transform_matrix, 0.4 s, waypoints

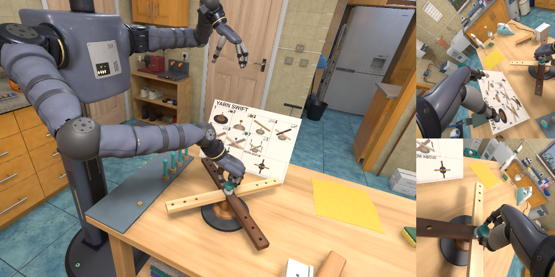R 626 -17 138, 0 0 -100, 92 40 0, 15, tips 15 26 124, 15 67 125, 7 45 62, -10 43 56, -22 42 51. L 477 263 479, 0 0 -100, -100 0 0, 96, tips 15 12 123, 21 -106 124, 4 -106 125, -13 -107 122, -28 -104 102. Base. Camera 752 -606 648, -31 81 -50, 91 39 8
right matrix: -0.401 0.916 0.000 0.626 0.916 0.401 0.001 -0.017 0.001 0.001 -1.000 0.138; gripper: 0.015; thumb: 0.015 0.026 0.124; index: 0.015 0.067 0.125; middle: 0.007 0.045 0.062; ring: -0.010 0.043 0.056; little: -0.022 0.042 0.051
left matrix: 0.001 -1.000 -0.001 0.477 -1.000 -0.001 -0.001 0.263 0.001 0.001 -1.000 0.479; gripper: 0.096; thumb: 0.015 0.012 0.123; index: 0.021 -0.106 0.124; middle: 0.004 -0.106 0.125; ring: -0.013 -0.107 0.122; little: -0.028 -0.104 0.102
base: 0.000 0.000 0.000

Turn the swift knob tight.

right matrix: 0.427 0.904 0.000 0.626 0.904 -0.427 0.003 -0.017 0.002 -0.002 -1.000 0.138; gripper: 0.001; thumb: 0.016 0.041 0.119; index: 0.018 0.051 0.120; ring: -0.010 0.043 0.055
left matrix: 0.001 -1.000 0.000 0.477 -1.000 -0.001 0.000 0.262 0.000 0.000 -1.000 0.479
base: 0.000 0.000 -0.001
